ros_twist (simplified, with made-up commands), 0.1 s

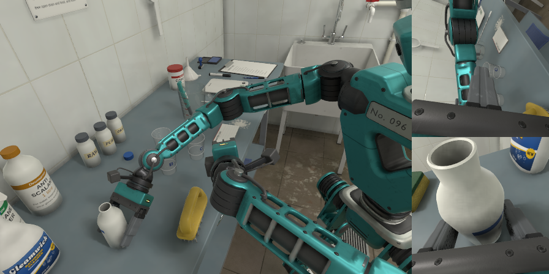R 719 -195 914, 67 52 -53, 61 -79 0, 70. L 403 -193 1087, -37 -88 -30, -1 33 -95, 0. Camera 605 235 1469, -27 -76 -59, -92 38 -7

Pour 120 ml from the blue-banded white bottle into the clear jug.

right_twist: {linear: {x: 0.000, y: 0.000, z: 0.000}, angular: {x: 0.00, y: 0.00, z: 0.00}}
right_gripper: {position: 0.064}
left_twist: {linear: {x: 0.000, y: 0.000, z: 0.000}, angular: {x: 0.00, y: 0.00, z: 0.00}}
left_gripper: {position: 0.000}
